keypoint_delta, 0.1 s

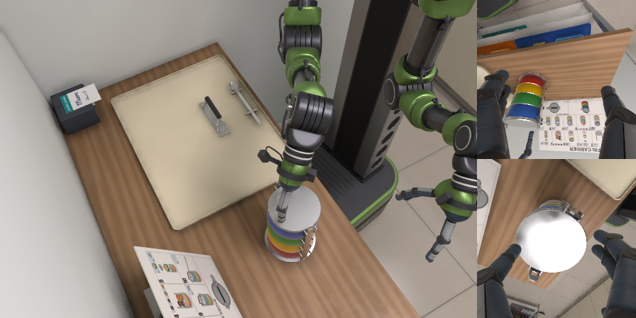R 85 915 473, 1 100 0, 43 0 90, 103, tips 0 -61 145, 12 60 147, -12 59 146. L 365 936 404, -41 91 -8, 19 0 -98, 126, tips 0 75 145, 12 -74 147, -12 -74 147. Base. Camera 1139, -3 85 53, 100 4 0

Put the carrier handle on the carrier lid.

R484496535500502525497500477t500512500i500488500m500487500 L500500500500500500500500500 B500500500
